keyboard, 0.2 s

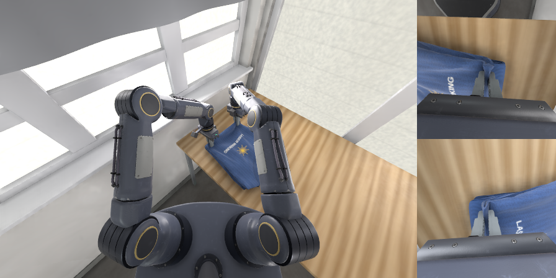R 175 677 605, 15 98 -14, 67 -20 -71, 8. L 12 678 448, 14 98 -14, -67 20 71, 8. Base. Head 0 54. Camera 754, 0 82 58, 100 0 0

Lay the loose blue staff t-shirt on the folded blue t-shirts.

R> a4 f7 w4 x2 L> a4 f8 w4 l1 x3
